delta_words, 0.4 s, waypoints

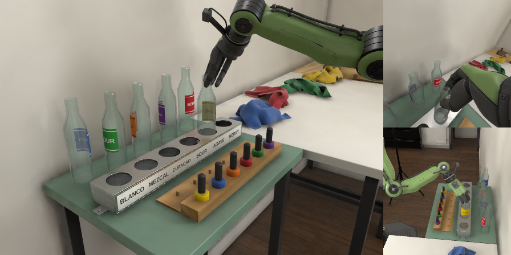R 41 218 853, -40 91 5, 12 0 99, 20, tips 15 29 124, 22 66 126, 4 63 125, -12 59 122. Base. Camera 1237, 0 38 92, 100 1 0

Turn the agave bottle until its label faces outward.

R left 2 up 1 near 1 ccw 9 tipright 13 open 8t500495500i500505500m500505500r500505500 B500500500
